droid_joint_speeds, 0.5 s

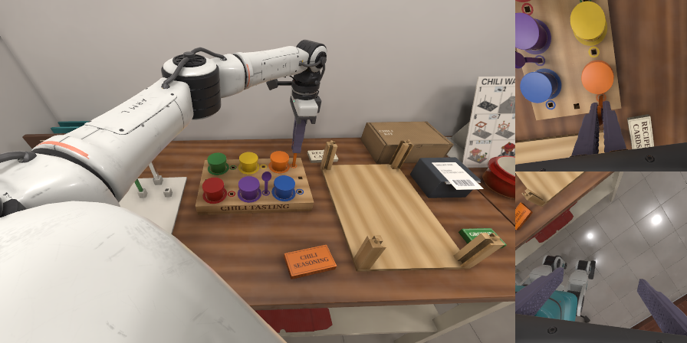R joints 156 55 -113 114 -44 106 -122, 299 -250 386, 0 0 -100, 0 -100 0, 128. L joints 91 30 -95 40 -86 89 -35, 626 348 116, -1 0 -100, 71 70 0, 8. Torso joints 372. Base. Head 43 42. Camera 131 56 527, 54 50 -67, 68 -74 0

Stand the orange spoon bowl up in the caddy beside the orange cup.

[0.00, 0.00, 0.00, 0.00, 0.00, 0.00, 0.00, 0.00, -0.09, -0.01, -0.01, -0.01, -0.01, -0.09, 0.00, 0.96, 0.000, 0.000, 0.000, 0.000, 0.00, 0.00]
